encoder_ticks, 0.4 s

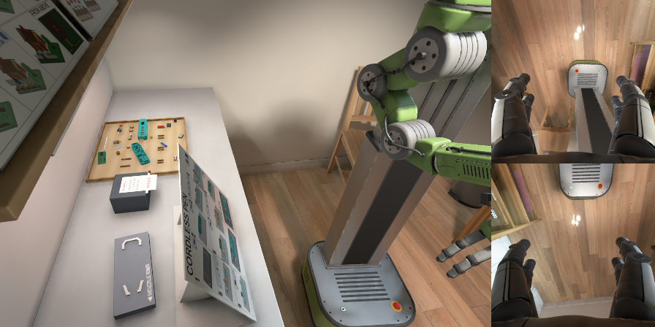R joints -16 -48 90 75 106 164 32, 370 -115 211, 0 0 -100, 0 100 0, 126, tips 18 -74 147, 18 74 147, -18 74 147, -18 -74 147. L joints -5 -59 93 83 111 158 -153, 347 172 211, 0 0 -100, 0 -100 0, 126, tips 18 74 147, 18 -74 147, -18 -74 147, -18 74 147. Torso joints 777. Base. Camera 660 -674 734, -77 9 -63, 7 100 5
1866,1506,3074,2907,3251,3913,2409,126,18,-74,147,18,74,147,-18,74,147,-18,-74,147,1988,1373,3109,2987,3314,3846,302,126,18,74,147,18,-74,147,-18,-74,147,-18,74,147,777,0,0,2048

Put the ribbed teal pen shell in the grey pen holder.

1866,1507,3074,2905,3251,3913,2409,126,18,-74,147,18,74,147,-18,74,147,-18,-74,147,1988,1374,3110,2984,3314,3846,301,126,18,74,147,18,-74,147,-18,-74,147,-18,74,147,777,-23,-21,2090
